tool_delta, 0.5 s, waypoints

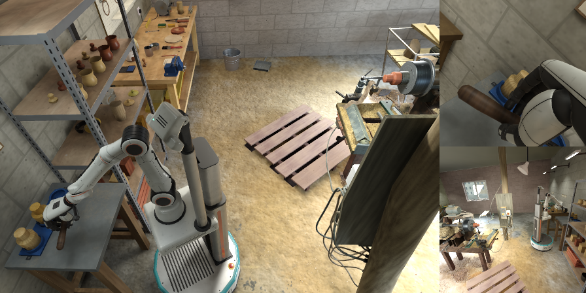R -858 1208 642, -19 98 -2, -95 -19 -23, 26, tips 22 38 177, 30 85 177, 6 84 178, -17 80 172, -39 83 155. Base. Camera 1387, -4 72 69, 100 5 0

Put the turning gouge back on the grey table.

R463510590498524488485t499528492i499488496m500489496r501496498 B500500500
